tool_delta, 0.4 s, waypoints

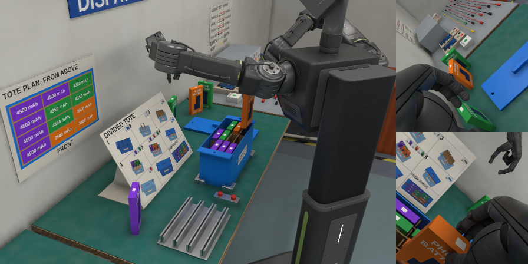R 209 529 1338, 0 100 0, -92 0 40, 17, tips 13 24 105, 19 53 105, 5 53 106, -8 33 51, -17 32 46. L -98 537 1497, 0 100 0, -47 0 -88, 36, tips 12 -15 104, 20 -64 105, 5 -63 105, -8 -34 55, -18 -33 50. Base. Camera 839, 1 47 88, 100 -2 0

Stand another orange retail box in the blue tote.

R501503574500500495485t502520493i500491497m500490496r500500500l500500500 L500500500500500500501t500501500i500500500m500500500r500500499l500500500 B500500500
